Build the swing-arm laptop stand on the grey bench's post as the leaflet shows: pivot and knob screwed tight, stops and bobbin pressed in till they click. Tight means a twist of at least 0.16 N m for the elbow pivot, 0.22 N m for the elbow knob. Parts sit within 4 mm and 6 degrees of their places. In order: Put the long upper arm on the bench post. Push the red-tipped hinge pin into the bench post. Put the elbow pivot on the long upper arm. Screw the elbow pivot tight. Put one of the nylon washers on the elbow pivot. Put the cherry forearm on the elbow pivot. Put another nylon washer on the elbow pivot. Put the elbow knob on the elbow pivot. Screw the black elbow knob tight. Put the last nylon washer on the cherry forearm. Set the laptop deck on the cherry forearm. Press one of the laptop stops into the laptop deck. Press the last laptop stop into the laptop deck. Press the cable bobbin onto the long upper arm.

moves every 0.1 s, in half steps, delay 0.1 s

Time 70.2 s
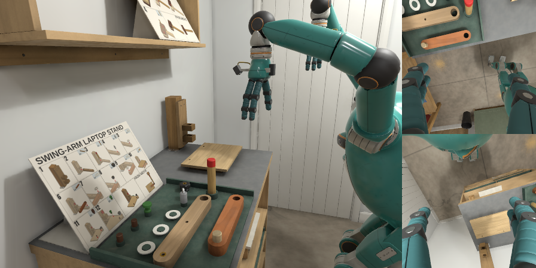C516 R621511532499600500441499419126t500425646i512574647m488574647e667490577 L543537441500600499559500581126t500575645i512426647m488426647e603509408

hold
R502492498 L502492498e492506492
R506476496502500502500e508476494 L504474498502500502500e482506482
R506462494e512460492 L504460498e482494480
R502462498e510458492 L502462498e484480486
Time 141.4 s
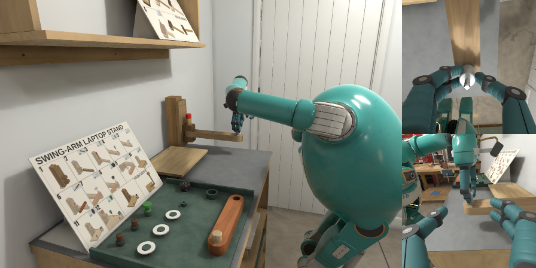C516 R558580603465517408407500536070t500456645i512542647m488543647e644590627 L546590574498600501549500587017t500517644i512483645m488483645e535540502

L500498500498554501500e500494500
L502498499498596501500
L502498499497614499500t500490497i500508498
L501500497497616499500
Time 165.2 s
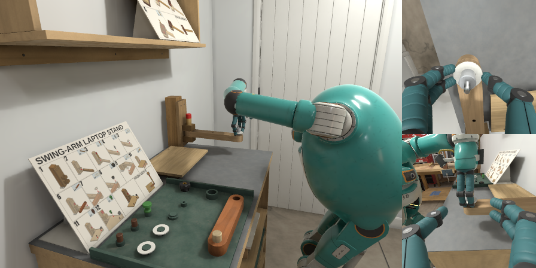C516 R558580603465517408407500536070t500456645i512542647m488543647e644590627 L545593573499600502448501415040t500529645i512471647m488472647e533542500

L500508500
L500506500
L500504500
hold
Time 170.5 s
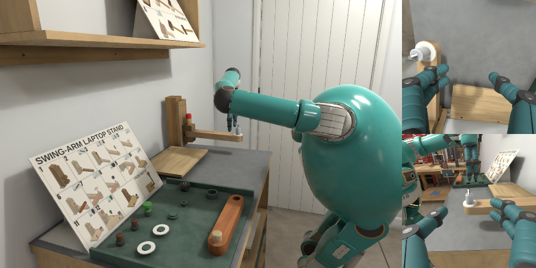C516 R558580603465517408407500536070t500456645i512542647m488543647e644590627 L531579544498600502480501402066t500542646i512459647m488459647e520535471

L456502401499466498500e481498400
L459504400499466498500
L463504398497466499500
L467506397497466499500
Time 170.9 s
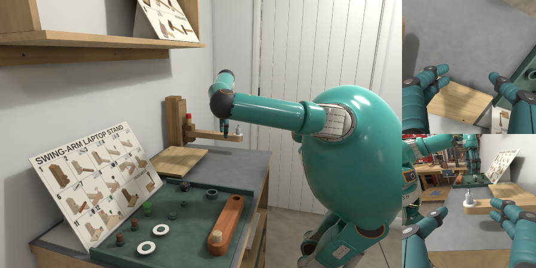C516 R558580603465517408407500536070t500456645i512542647m488543647e644590627 L523580521499600501506501400066t500542646i512459647m488459647e518535449

L471508395500466500500
L475510396500466500500
L481512393499466498500e530492393
L485514394499466498500e539490398
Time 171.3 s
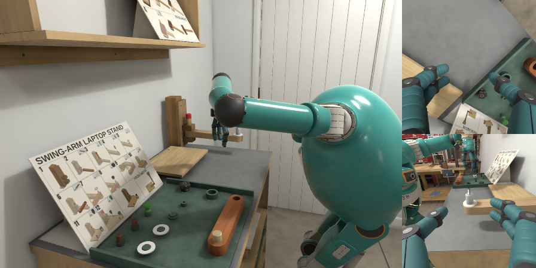C516 R558580603465517408407500536070t500456645i512542647m488543647e644590627 L517582498499600501532501405066t500542646i512459647m488459647e522535425

L489516394500466500500e547490399
L494516395498466501500e555488402
L496518394499466498500
L496516394499466498500
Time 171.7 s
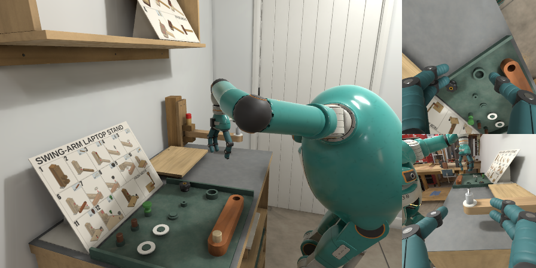C516 R558580603465517408407499536070t500456645i512542647m488543647e644590627 L516585475499600501556501417066t500542646i512459647m488459647e535532403

L497520391499466498500
L498518393500466500500
L500518392500466500500
L500518392499468498500
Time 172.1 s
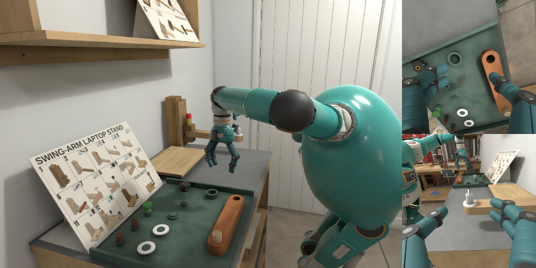C516 R558580603465517408407500536070t500456645i512542647m488543647e644590627 L516589454499600500573501432066t500542646i512459647m488459647e548529390

L498518393499468498500
L497520396497466499500e576478469
L497518402498468501500e566486477
L499514412500474500500
